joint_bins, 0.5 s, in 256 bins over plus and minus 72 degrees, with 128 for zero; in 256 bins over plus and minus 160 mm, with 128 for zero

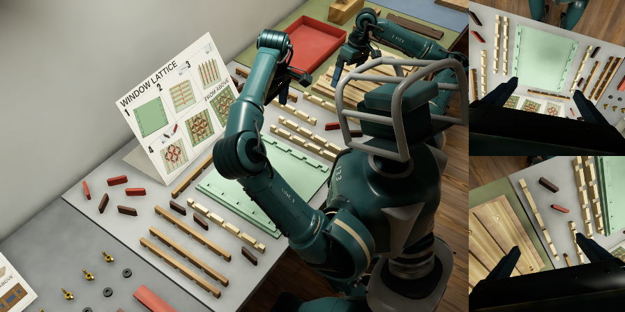R joints 78 92 -58 107 -68 102 -149, 341 -424 132, 4 27 -96, 19 94 27, 110. L joints 141 15 -99 86 -41 98 -109, 352 15 307, 0 0 -100, 0 100 0, 110. Torso joints 248. Base. Camera -140 805 1161, 41 -53 -74, -80 -60 -1

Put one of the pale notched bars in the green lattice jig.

163 115 93 127 120 132 128 255 128 128 128 128 128 128 128 255 129 128 128 128
